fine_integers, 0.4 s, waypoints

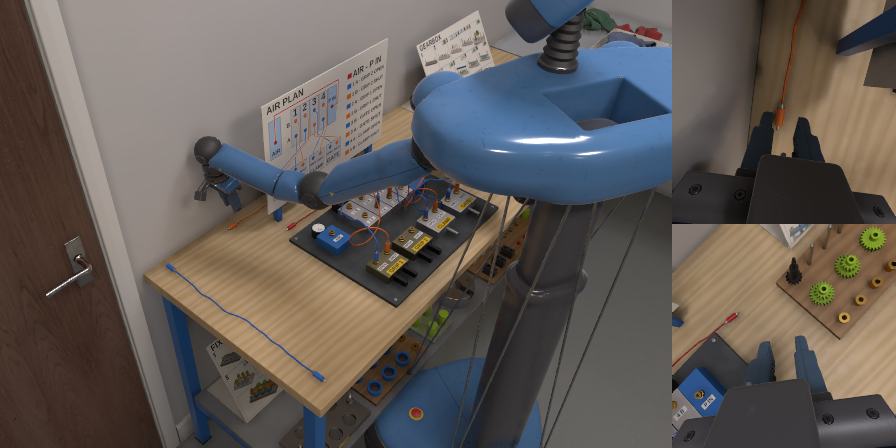R 572 -176 220, 56 -10 -82, -15 -99 2, 24. L 535 593 92, 13 -23 -96, -88 -47 0, 24. Base. Camera -903 827 1279, 70 -27 -66, -35 -94 2
57169,-17586,21976,29305,-2059,9104,2440,53543,59273,9187,25614,-15379,3439,2446,0,0,0

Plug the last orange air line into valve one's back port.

57153,-17577,21987,29305,-2059,9105,2440,53876,58920,7828,25539,-15521,3357,2446,7,-6,-4
